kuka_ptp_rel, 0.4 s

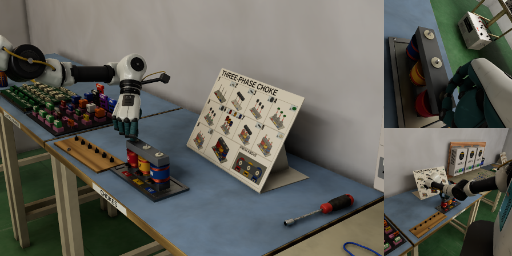R joints 44 26 34 -10 -105 128, 409 -563 102, 0 0 -100, -88 -48 0, 0, tips 17 36 106, 19 55 108, 6 45 63, -10 43 56, -22 42 51. Torso joints 446. Base. Camera -654 -1461 663, 78 51 -35, 54 -84 -1

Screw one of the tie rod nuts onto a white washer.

PTP_REL {A1 0.05, A2 0.02, A3 -0.13, A4 0.01, A5 0.08, A6 -0.02}
GRIP(5.9)
SET_thumb({thumb_x -1.2, thumb_y -8.6, thumb_z 2.9})
SET_index({index_x -1.2, index_y 8.8, index_z 3.0})
